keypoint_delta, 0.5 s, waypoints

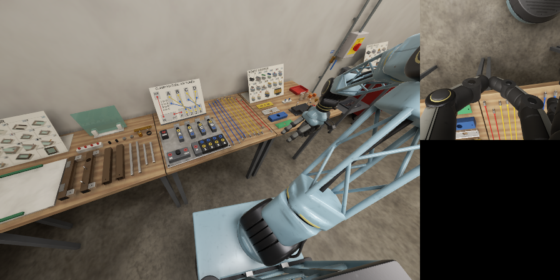R 536 596 554, 0 100 0, -99 0 -17, 0, tips 0 -13 175, 30 110 168, 0 7 177, -30 110 168. Base. Head -10 50. Camera 1714, 0 76 65, 100 0 0

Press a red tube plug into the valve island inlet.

R502500498504500502495500500t500502499i500500499m500496499r500500499 B500500521
